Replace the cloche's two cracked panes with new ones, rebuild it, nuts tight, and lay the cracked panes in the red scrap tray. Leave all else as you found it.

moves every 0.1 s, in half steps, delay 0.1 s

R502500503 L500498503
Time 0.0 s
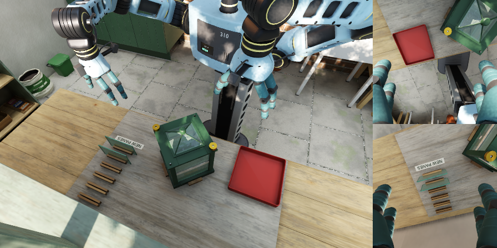C553 R427614373500600500577500436112t519434631i519566631m481566631r481434631e435573448 L529593339500600500423500563112t519566631i519434631m481434631r481566631e598558364

R502494503 L500494503
R501480504e502484496 L501480504e497482500
R500460503e502466496 L502462503e497464500
R500448503e500450497 L502448503e497448500
R502448503e500446497 L502448503e498444497
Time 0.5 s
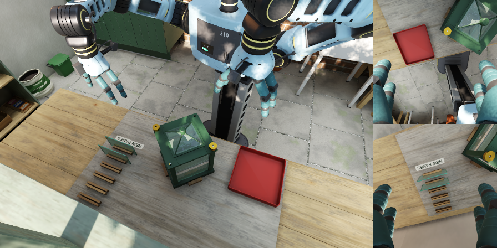C553 R427610373500600500577500436112t519434631i519566631m481566631r481434631e436569448 L528590339500600500423500563112t519566631i519434631m481434631r481566631e598554364

R502460503e500460497 L501460504e498456497
L500476503
hold
R500496503
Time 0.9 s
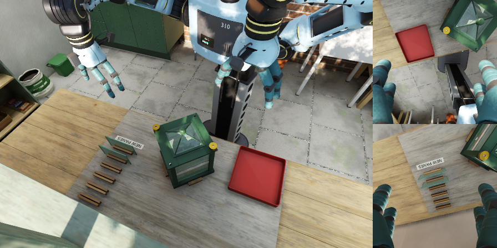C553 R427605373500600500577500436112t519434631i519566631m481566631r481434631e435564448 L529584339500600500423500563112t519566631i519434631m481434631r481566631e598549364

hold
hold
hold
B500500504
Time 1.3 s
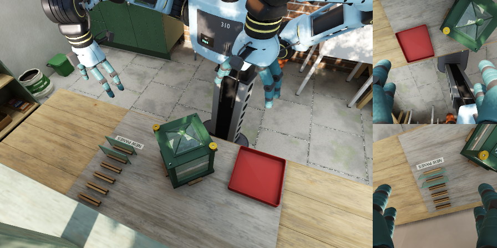C553 R427604373500600500577500436112t519434631i519566631m481566631r481434631e435564448 L528584339500600500423500563112t519566631i519434631m481434631r481566631e598549364

B499500517
B497501535
B495501552
B495501563
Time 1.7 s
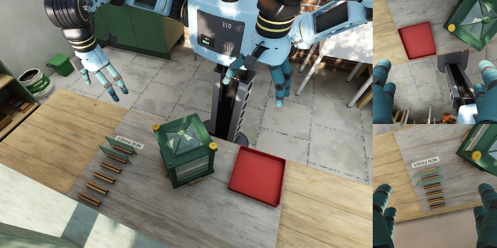C553 R435605364500600500582500443112t519434631i519566631m481566631r481434631e437564440 L539584339500600500417500556112t519566631i519434631m481434631r481566631e607549370

B495501568
B495501566
B495500557
B496500544
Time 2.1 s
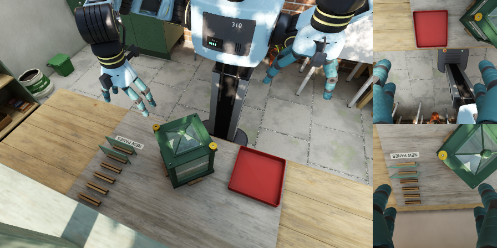C553 R457604347500600500591500459112t519434631i519566631m481566631r481434631e444564422 L564584342500600500408500540112t519566631i519434631m481434631r481566631e624549385

B498500526
hold
hold
hold
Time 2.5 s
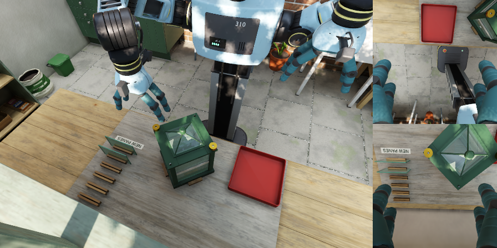C553 R462604344500600500593500464112t519434631i519566631m481566631r481434631e446564418 L569584344500600500407500536112t519566631i519434631m481434631r481566631e627549390

hold
hold
hold
hold
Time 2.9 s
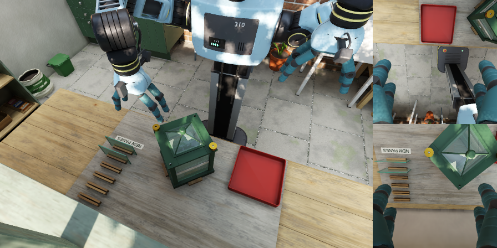C553 R462604344500600500593500464112t519434631i519566631m481566631r481434631e446564418 L569584344500600500407500536112t519566631i519434631m481434631r481566631e627549390

hold
hold
E494501
E476503
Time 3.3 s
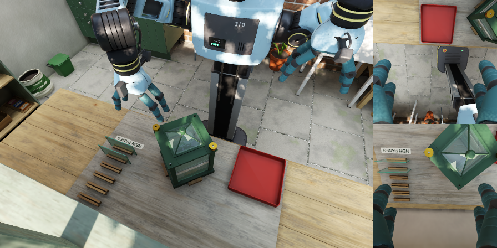C553 R461604344500600500593500464112t519434631i519566631m481566631r481434631e446564418 L568584344500600500407500536112t519566631i519434631m481434631r481566631e627549389

E455505
E445506
E456504
hold
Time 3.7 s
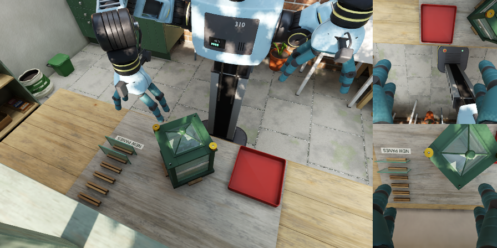C553 R462604344500600500593500464112t519434631i519566631m481566631r481434631e446564418 L569584344500600500407500536112t519566631i519434631m481434631r481566631e627549390

hold
hold
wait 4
L502498503
L508496502499500503500
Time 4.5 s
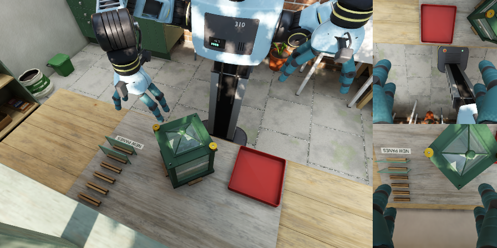C553 R461604344500600500593500464112t519434631i519566631m481566631r481434631e446564418 L568584344500600500407500536112t519566631i519434631m481434631r481566631e627549390

L518490503497502506500e515504510
L532486502496502509500e527506519
L543482502494504513500e538510529
L554480505491504517500e548518534
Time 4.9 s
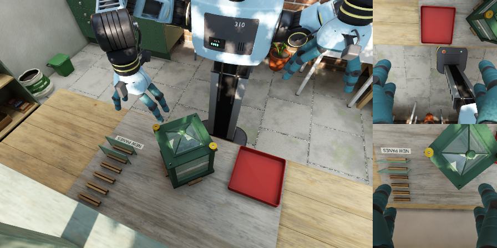C553 R461604344500600500593500464112t519434631i519566631m481566631r481434631e446564418 L572582344496600498407497537112t519566631i519434631m481434631r481566631e631550392

L562480507492508521500e558528540
L568480509490512527500e566538542
L570484512489516532500e572550544
L566490514486522536500e574564543
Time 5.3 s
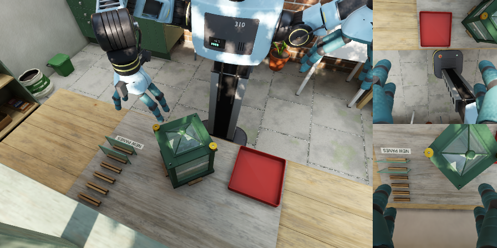C553 R461604344500600500593500464112t519434631i519566631m481566631r481434631e446564418 L582579345482598494410487542112t519566631i519434631m481434631r481566631e641555399

L560496518484528540500e573578538
L545502522482538541500e567590528
L526506524479546543500e560602516
L503508528475556545500e548610499
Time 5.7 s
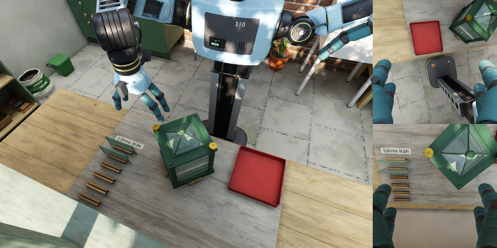C553 R462604344500600500593500464112t519434631i519566631m481566631r481434631e446564418 L589579347460591489423473558112t519566631i519434631m481434631r481566631e652569404

L477508532471564545500e534614480
L451502536465574544500e519610461
L427496545460582542500e502600441
L405488556455588538500e483588424
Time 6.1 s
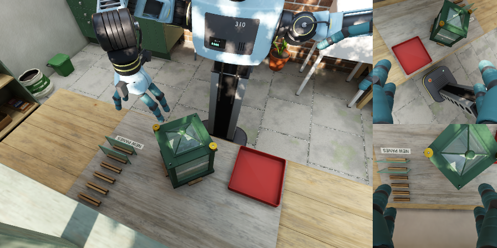C553 R462604344500600500593500464112t519434631i519566631m481566631r481434631e446564418 L584580352437577493456471585112t519566631i519434631m481434631r481566631e657586401

Re502500499 L384486559456590533500e462574399
Re502500499 L362498542474580527500e431558371
Re502500499 L339514514504560514500e398538349
Re502500499 L316534494530538496500e367514344
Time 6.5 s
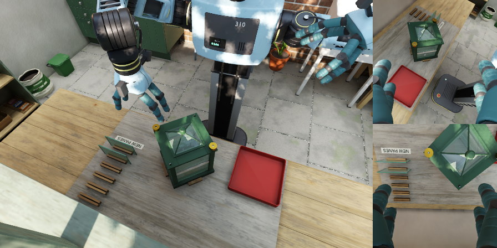C553 R462604344500600500593500464112t519434631i519566631m481566631r481434631e446564418 L565579358426567511500483599112t519566631i519434631m481434631r481566631e649596383

L300552492541520476500e344492357
L294566505540508458500e330474377
L296578524530502445500e325452403
L310586540517496439500e324440429
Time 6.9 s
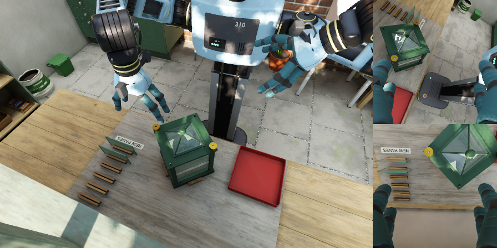C553 R461605344500600500593500464112t519434631i519566631m481566631r481434631e446564418 L535588356440572533505462592112t519566631i519434631m481434631r481566631e625594362

L328594547504490435500e329434454
L352598548491484433500e335430476
L376598542480480435500e346430495
L399594534472478440500e360434510
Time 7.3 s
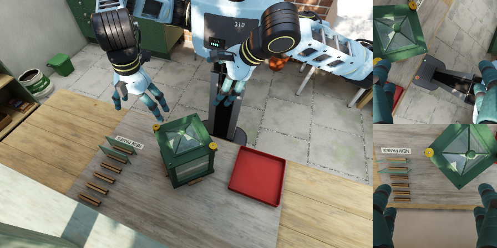C553 R461604344500600500593500464112t519434631i519566631m481566631r481434631e446563418 L511603363467589532488462592112t519566631i519434631m481434631r481566631e600583356

L421586523467478448500e376438522
L440576512465478456500e393446528
L456562505464480463500e412454531
L470550497467482471500e429464530
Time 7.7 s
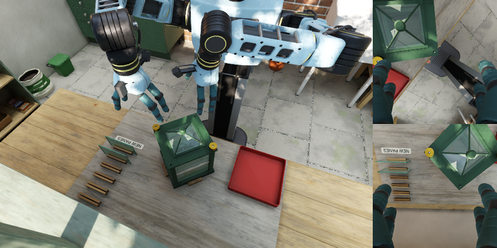C553 R461604344500600500593500464112t519434631i519566631m481566631r481434631e446563418 L500615365490598514471483594112t519566631i519434631m481434631r481566631e582574359

L481536495472486479500e445472525
L487524494478490485500e463480520
L494514497486494492500
hold
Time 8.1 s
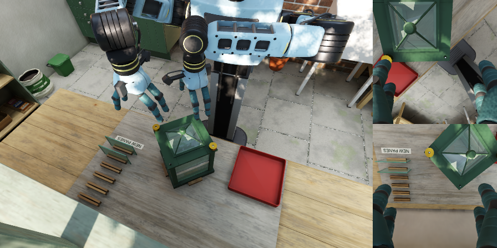C553 R461604344500600500593500464112t519434631i519566631m481566631r481434631e446563418 L498620364500600501464499593112t519566631i519434631m481434631r481566631e575570362

hold
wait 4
L505498504
hold
hold
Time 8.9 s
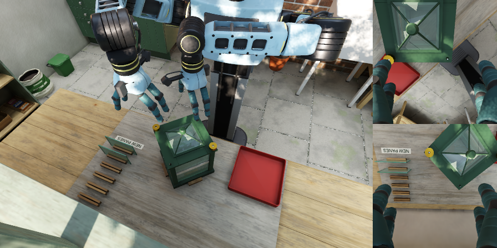C553 R461604344500600500593500464112t519434631i519566631m481566631r481434631e446563418 L498621364500600500464500593112t519566631i519434631m481434631r481566631e574570362

hold
hold
R491508512t500511500i500490500m500490500r500510500 L496506489t500489500i500511500m500511500r500489500
R476522526t500512500i500488500m500488500r500512500 L489516474t500488500i500512500m500512500r500488500
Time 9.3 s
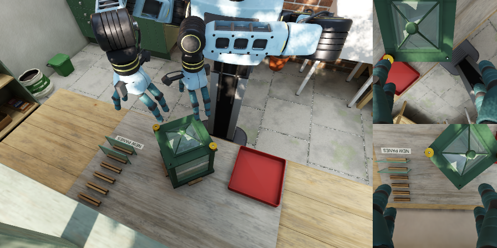C553 R461605344500600500593500464112t519436631i519564631m481564631r481436631e446563418 L498621363500600500464500593112t519564631i519435631m481435631r481565631e574570362

R452540544t500511500i500489500m500489500r500511500 L479530452t500489500i500511500m500511500r500488500
R431558561500502500500t500510499i500490499m500490499r500510499 L470542437500498500500t500489499i500511499m500511499r500489499
R411574578t500511500i500489500m500489500r500511500 L469554435t500489500i500511500m500511500r500489500
R399584589t500511500i500489500m500489500r500511500 L474562443t500489500i500511500m500511500r500489500
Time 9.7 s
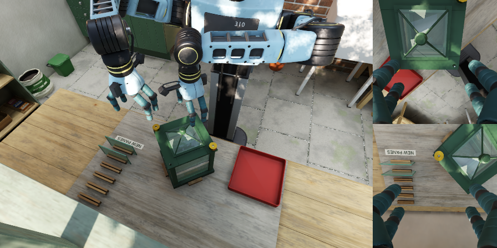C553 R452612351500600499593500463083t519451631i519550631m481550631r481450631e436566426 L494626355500600501463499593082t519548631i519450631m481450631r481550631e570574362

R402584590t500512500i500488500m500488500r500512500 L484566465t500488500i500512500m500512500r500488500
R414576583502502499500t500512500i500489500m500489500r500511500 L493566481t500488500i500512500m500512500r500488500
R434560565t500511500i500489500m500489500r500511500 L500554496t500488500i500511500m500511500r500488500
R453544546t500511500i500488500m500488500r500511500 L503540498t500495500i500510500m500510500r500495500
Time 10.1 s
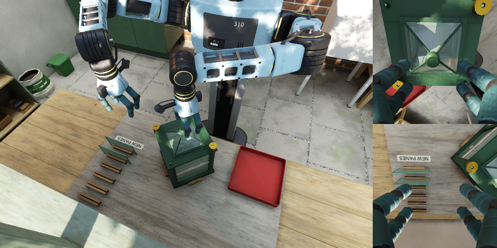C553 R437624364500600499593499462056t519465631i519538631m481538631r481462631e424572440 L492636350500600500463500593055t519534631i519463631m481463631r481537631e568579361

R472526528t500505500i500489500m500489500r500511500 Lt500496500i500505500m500505500r500495500
Rt500505500i500495500m500495500r500505500 Li500501500m500501500r500498500
Rt500501500 Lt500491499i500511498m500511498r500487498
R500500504t500508499i500490498m500490498r500510498 Lt500499500i500502500m500502500r500497500
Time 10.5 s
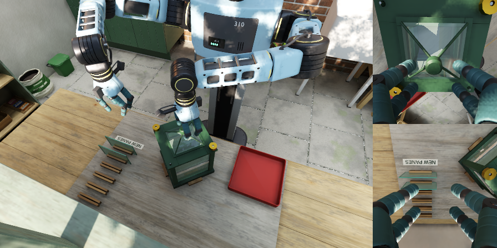C553 R433628367500600500592500462041t519472631i519529632m481529632r481471632e422574443 L492639350500600500463500593045t519530631i519469631m481469631r481531631e568581361

Rt500501500i500498500m500498500r500502500 L504500502
Ri500499500m500499500r500501500
hold
hold
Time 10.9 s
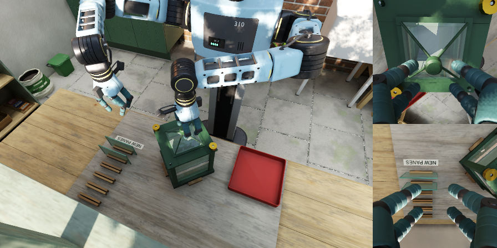C553 R433628367500600500592500462037t519473631i519527631m481527631r481473631e422574443 L492639350500600500463500593044t519530631i519470631m481470631r481530631e568581360

R505498501
R506498503
hold
hold
hold
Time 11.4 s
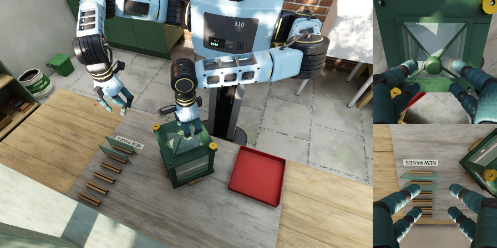C553 R433628367500600500593500462037t519473631i519527631m481527631r481473631e422574443 L492639350500600500463500593044t519530631i519470631m481470631r481530631e568581360

hold
Lt500488500i500512500m500512500r500488500
hold
Lt500488500i500513500m500513500r500487500
Lt500498499i500503499m500503499r500496499
Lt500493498i500511497m500510497r500490497
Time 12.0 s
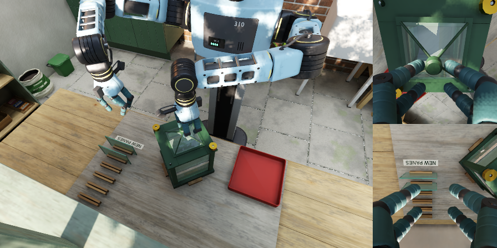C553 R433628367500600500592500462037t519473631i519527631m481527631r481473631e422574443 L492639350500600500463500593021t519518631i519481632m481482631r481518631e568581360

Lt500488495i500518492m500517492r500483492
Lt500484494i500524489m500523490r500477490
Lm500517492r500483492
Lt500485494i500524490m500512495
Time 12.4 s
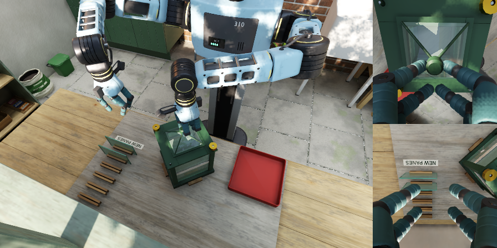C553 R433628367500600500592500462037t519473631i519527631m481527631r481473631e422574443 L492639350500600500463500593016t519516630i519483631m481494627r481506626e568581360

Lt500487496i500520492m500508497r500492497
Lt500492498i500513496m500501500r500499500
Lt500494499i500511497m500499501r500501501
Lt500494498i500511496
R503498501
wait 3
L503496501
R512500497 L503488501
R527502491500502500500 L503472501
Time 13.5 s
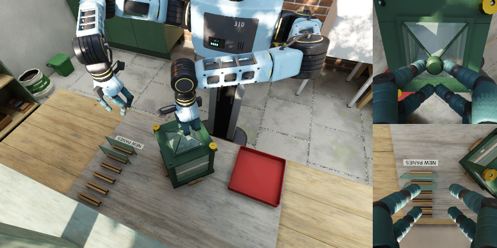C553 R433628367500600500592500462037t519473631i519527631m481527631r481473631e422574443 L492639350500600500463500593017t519516631i519483631m481493628r481507628e568581361

R551506480498504501500 L505454501t500492497i500512495m500502499r500498499
R576510467498508501500 L510438501t500493497i500511496m500501499r500499499
R598514454498510501500 L520430498t500492497i500512495m500502499r500498499
R615518447500510500500e545488423 L533430492t500491497i500515494m500504498r500496498
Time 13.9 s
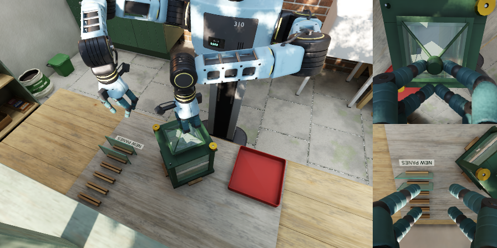C553 R440629364500600500592500460037t519473631i519527631m481527631r481473631e425573437 L492633350500600500463500593017t519516631i519483631m481493628r481507628e569577361

R615526447500510500500e549490422 L558438484t500489496i500518493m500506497r500493497
R599536456500508500500 L589452473t500488495i500520492m500509496r500491496e580476486
R572548469 L621468466t500486494i500522490m500510495r500490495e611482479
R545556483 L647482458t500485494i500524489m500512494r500488494e634492479
